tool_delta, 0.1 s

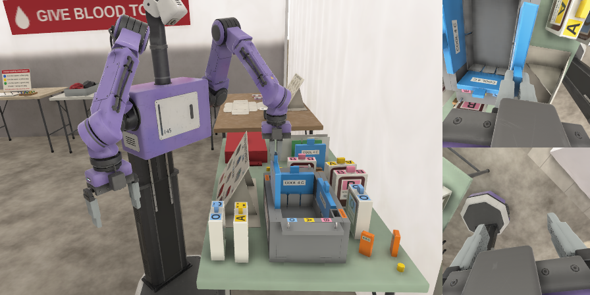R -279 401 636, 0 100 0, -69 0 -72, 94. L 170 415 969, 0 100 0, -100 0 8, 12. Base. Camera 724, -2 36 93, 100 5 0

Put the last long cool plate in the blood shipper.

R500500500 L499500537500500500488 B500500500
